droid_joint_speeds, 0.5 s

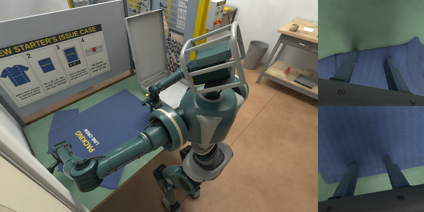R joints 84 11 -107 92 -97 73 -15, 413 11 21, 1 -1 -100, 99 14 1, 50. L joints 41 91 -68 84 85 -64 93, 324 625 17, -2 13 -99, 99 12 0, 50. Torso joints 385. Base. Camera -257 502 907, 56 -44 -70, -61 -79 2

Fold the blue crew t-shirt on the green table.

[-0.03, -0.01, -0.02, -0.03, -0.02, -0.02, -0.01, 0.55, -0.01, -0.01, -0.01, -0.02, 0.00, 0.02, -0.01, 0.54, 0.000, 0.000, 0.000, 0.000]
